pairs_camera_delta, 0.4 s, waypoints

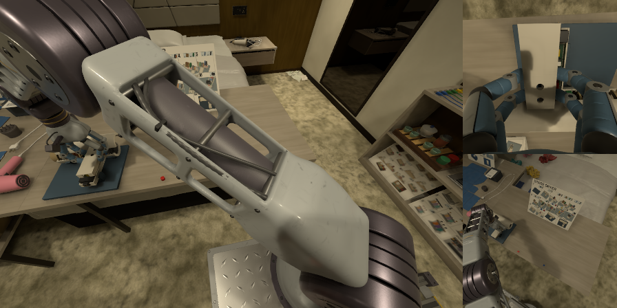R -471 4 584, 0 63 78, -98 14 -12, 39, tips 19 -27 145, 18 28 146, -18 28 146, -18 -27 145. Base. Camera 559, 0 -63 -78

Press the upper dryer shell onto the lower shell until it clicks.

position x=-26 y=+12 z=+9 rotation rx=+0.5 ry=+0.0 rz=+0.0 grip=-15 thumb thumb_x=+0 thumb_y=+38 thumb_z=-20 index index_x=+0 index_y=-53 index_z=-33 middle middle_x=+0 middle_y=-53 middle_z=-34 ring ring_x=+0 ring_y=+52 ring_z=-32 | base forward=+0 left=+0 turn_left=+0.0
